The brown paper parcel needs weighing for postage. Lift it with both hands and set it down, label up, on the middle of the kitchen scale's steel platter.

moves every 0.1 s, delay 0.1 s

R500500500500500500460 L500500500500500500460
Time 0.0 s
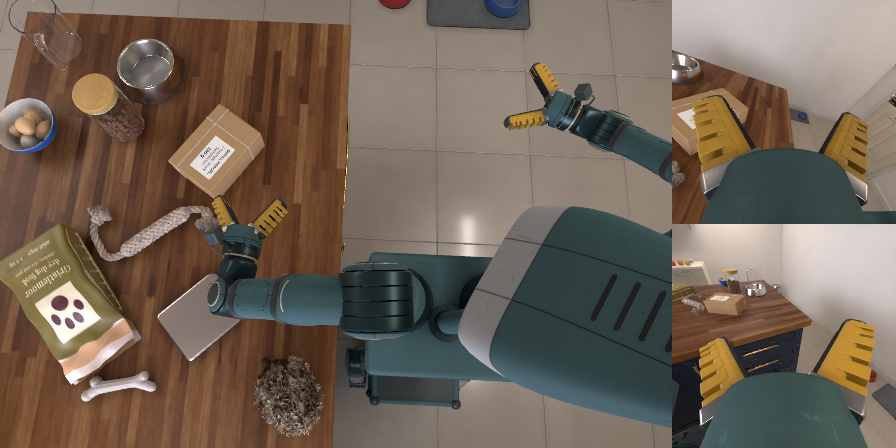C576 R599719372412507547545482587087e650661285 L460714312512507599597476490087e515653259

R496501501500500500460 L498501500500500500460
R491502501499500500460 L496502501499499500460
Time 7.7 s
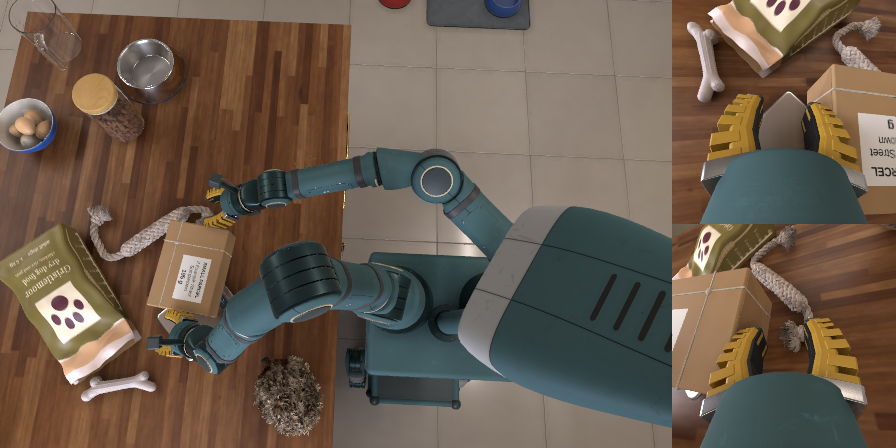C576 R427760313418556488495514599043e549716322 L411759243426565516518497598044e488660265

R486506448500492501500 L505507450500493500500
R489512456500494501500 L504513459500494500500e473514495
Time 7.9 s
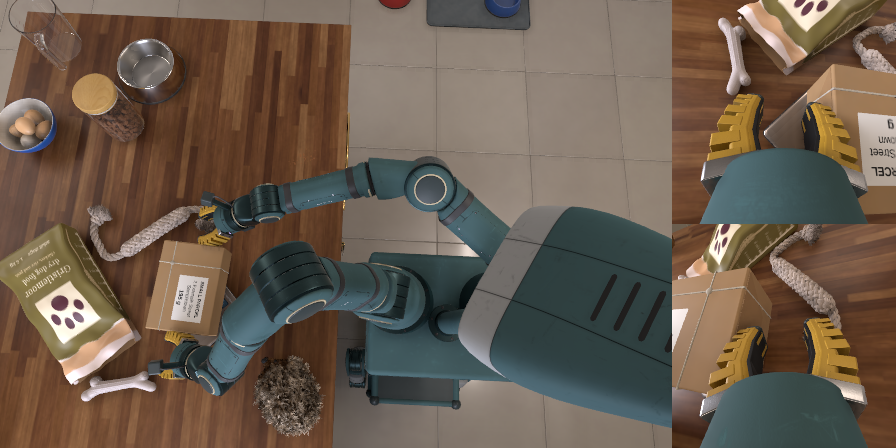C576 R424761303419556483489514598043e546718318 L412760231425565512513497599044e482663265

R493516467500496500500 L502518471500496500500e472516494
R496517478 L502519483
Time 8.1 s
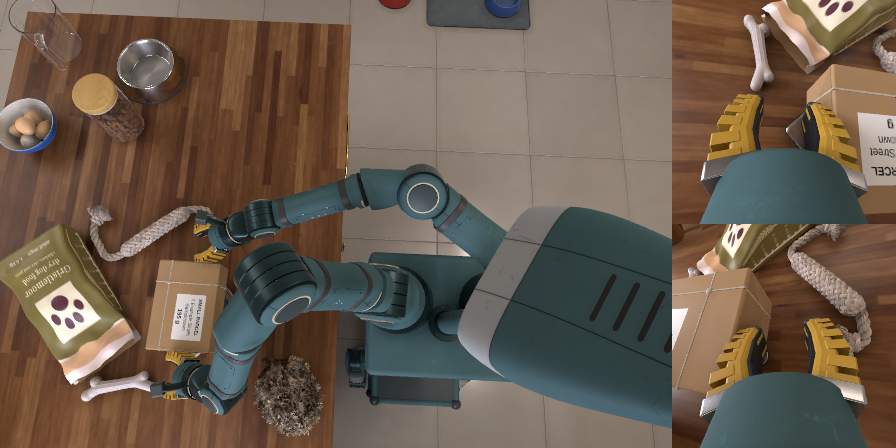C576 R423764295420556481486514598043e543719315 L413763223425565509509497600044e476666264

R498516489 L500516495
R500511495499499501500 L500512500
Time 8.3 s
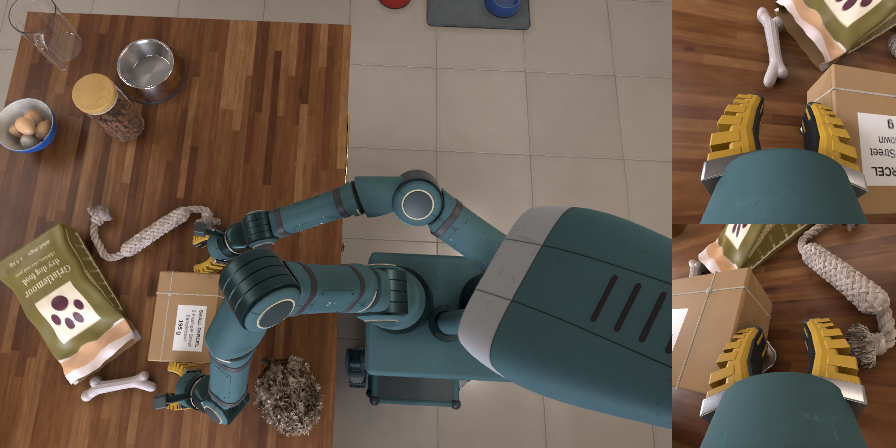C576 R422768292420557480485514598043e542720314 L413767220425565508508497600044e472669263

R500507496 L501508502
hold
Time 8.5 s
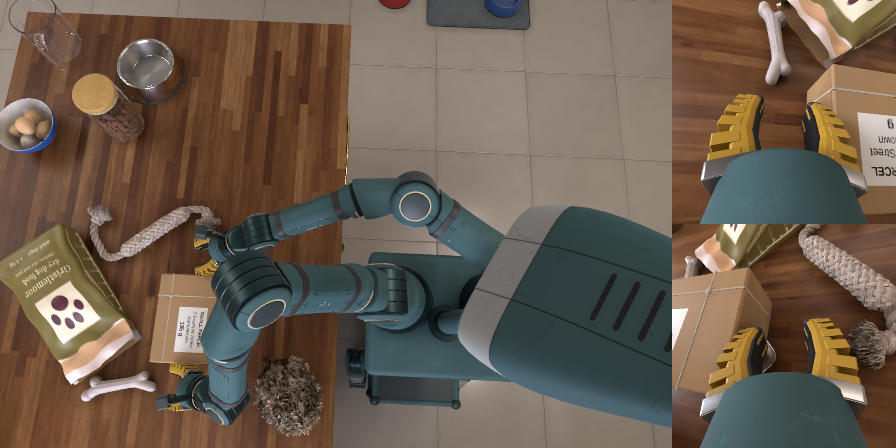C576 R422770291420556479485514598043e542721314 L413769219424565508508497600044e470671263

R499501497
L500501503
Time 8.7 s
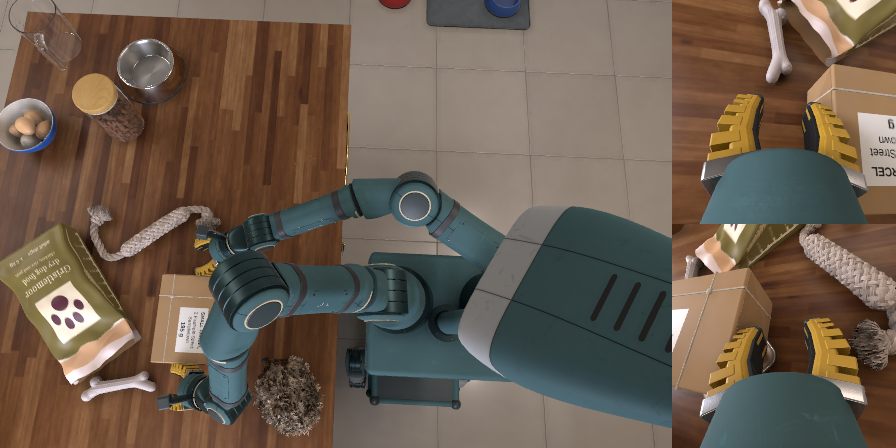C576 R422771291420556479485514598043e542721314 L413769219424565508508497600044e470671263

hold
hold
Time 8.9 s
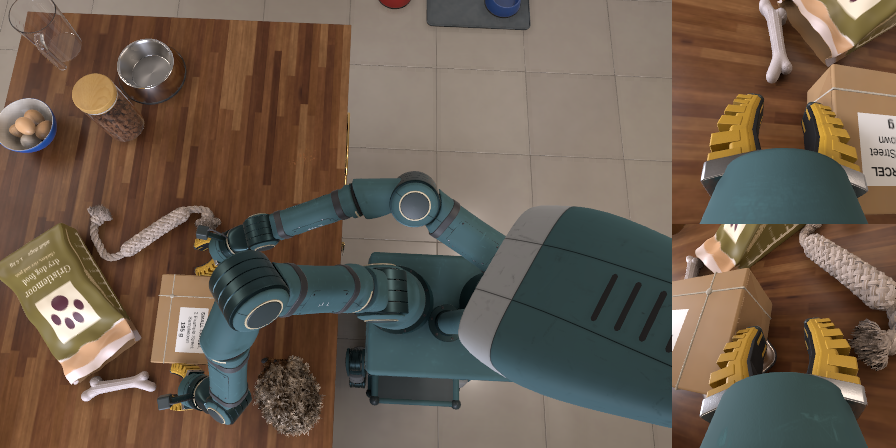C576 R422771291420556479485514598044e542722315 L413769219424565508508497600044e470671263

R500501500 L500501499
R500500506 L499501494
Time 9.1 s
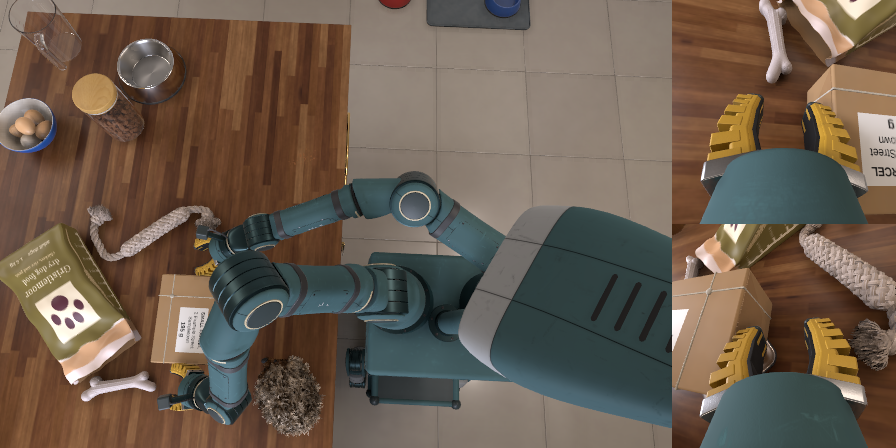C576 R422771291420556479485514598044e542722315 L413769219424565508508497600044e470671263

R500492514 L499494487500500499500
R501479521500500500540 L499483480500500499540
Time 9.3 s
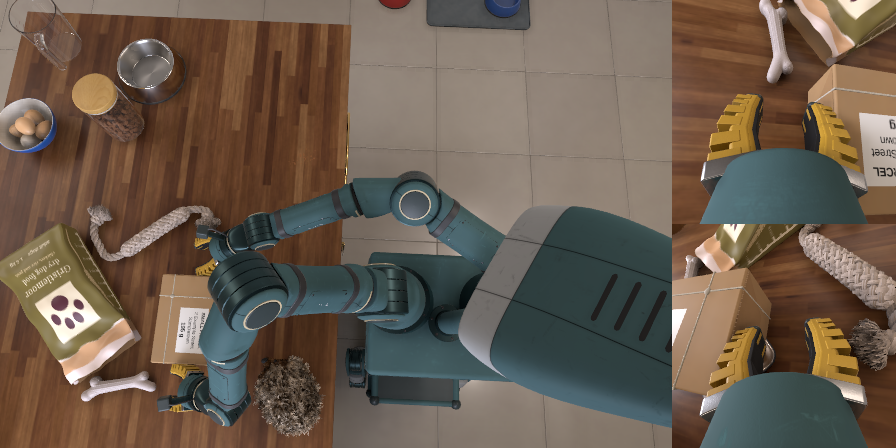C576 R422771293420556479484514598045e543723316 L413769218425565509509497600045e469671263

R505466521500500500540 L501469480500500500540
R508456518500500500540 L503458485500500500540
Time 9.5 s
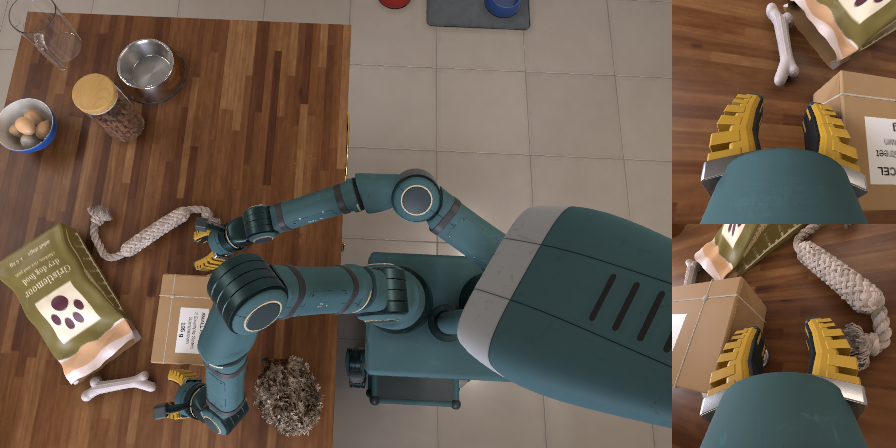C576 R422765298420556479484514598045e545722319 L413765213425566509509497600045e472669262

R514452518500500500540 L505452487500500500540
R521456522500500500533 L508452486500500500540
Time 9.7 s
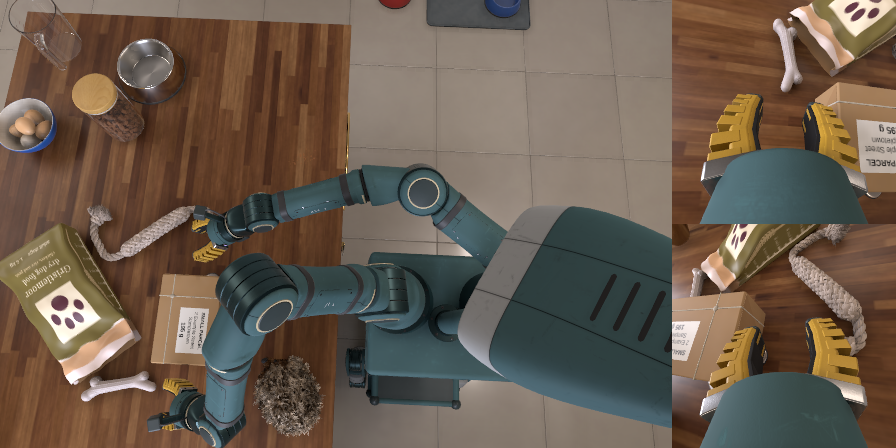C576 R424755301420556479484514598065e548717321 L413755210425566509509497600048e479664262

R524463525 L510457484500500500529
R524470524 L509462484
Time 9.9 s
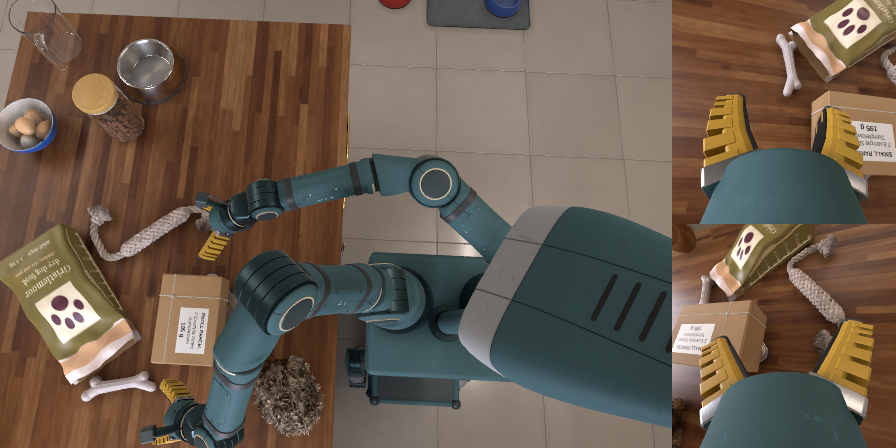C576 R429746306420556479484514598087e554713325 L416745207425565509509497600085e485661262

R519478519 L507471486
R512486512 L505481491
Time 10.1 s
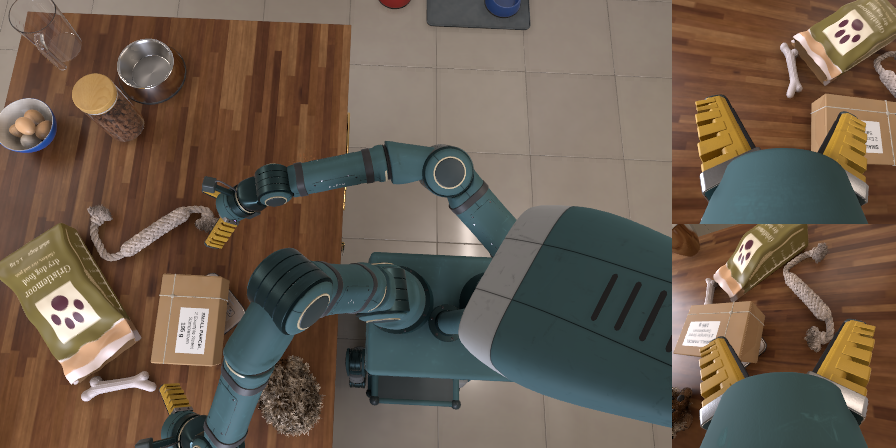C576 R434740312420556479484514598087e559711329 L418737204425565509509497600085e488660262

R506492506 L503491495
hold
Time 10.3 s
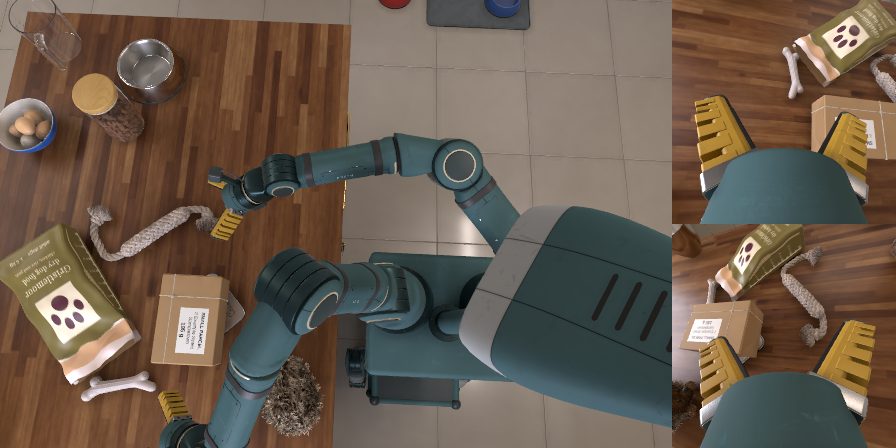C576 R436738314420556479484514598087e560710330 L419734202425566509509497600087e489659262

L500499500
hold
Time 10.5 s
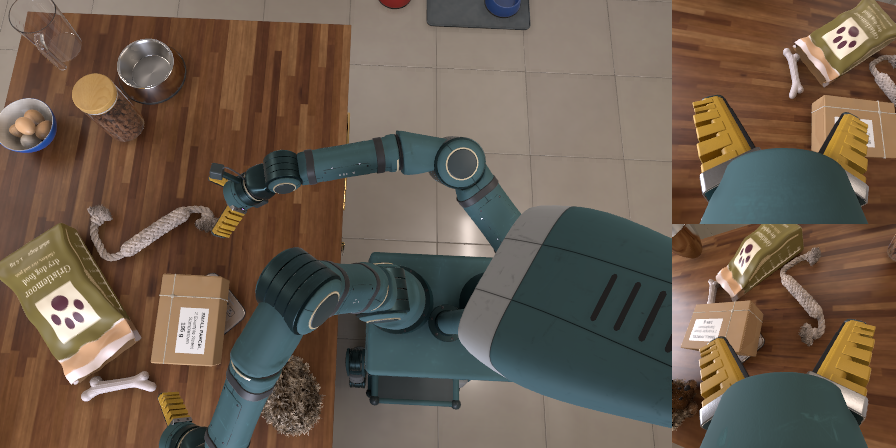C576 R437737314420556479484514598087e560710330 L419734202425566509509497600087e490659263

hold
hold
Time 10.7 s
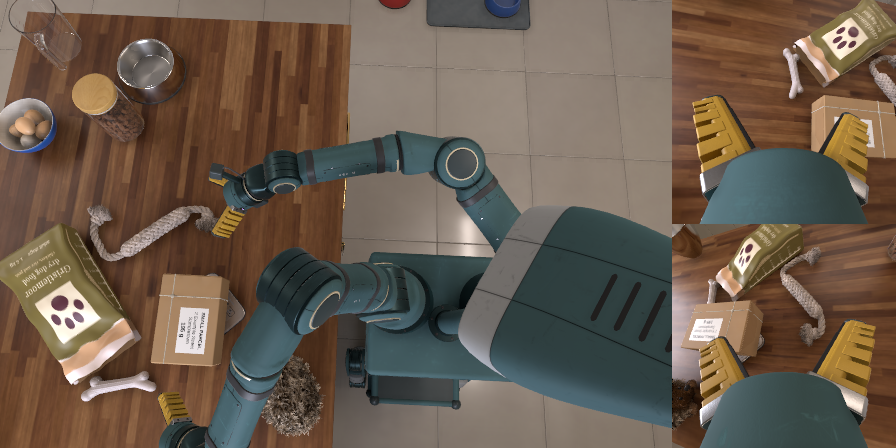C576 R437737314420556479484514598087e560710330 L419733202425566509509497600087e490659263

hold
hold
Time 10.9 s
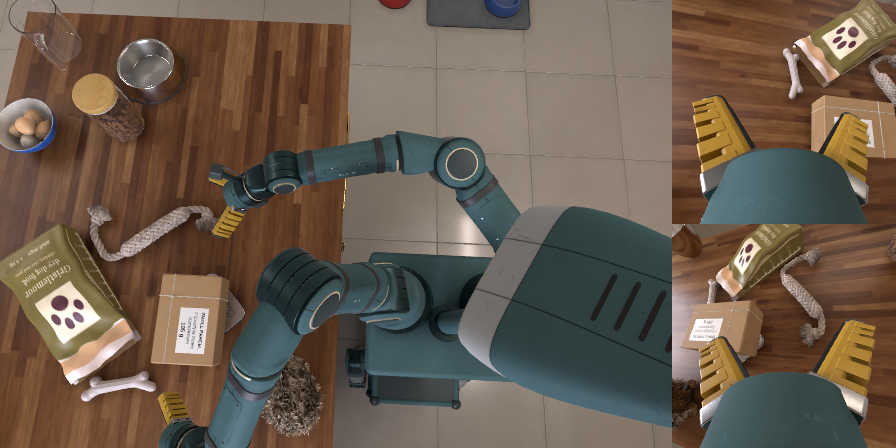C576 R437737314420556479484514598087e560710330 L419733202425565509509497600087e490659263

hold
hold
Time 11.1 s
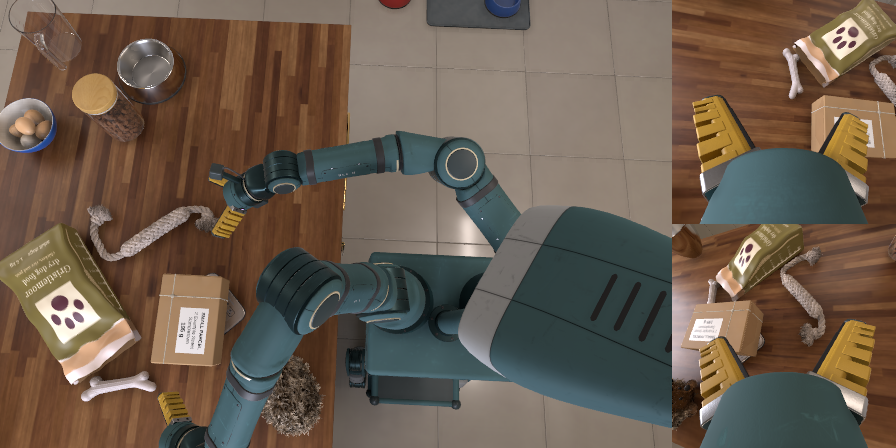C576 R437737314420556479484514598087e560710330 L419733202425565509509497600087e490659263

hold
hold
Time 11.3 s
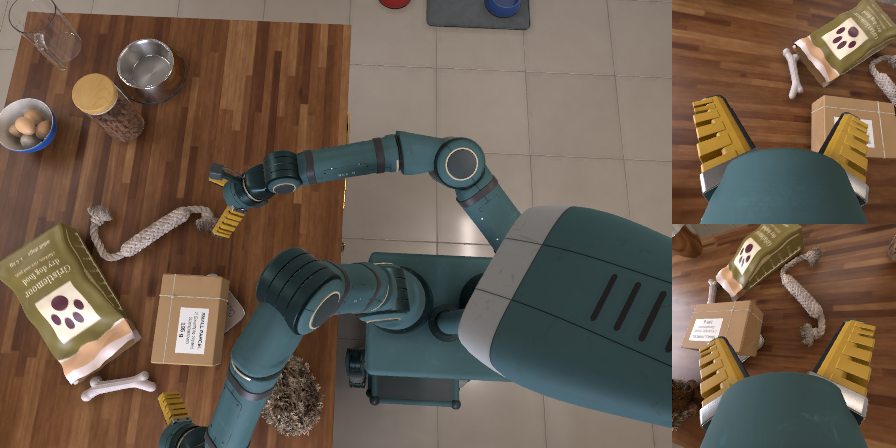C576 R437737314420556479484514598087e560710330 L419733202425565509509497600087e490659263

done
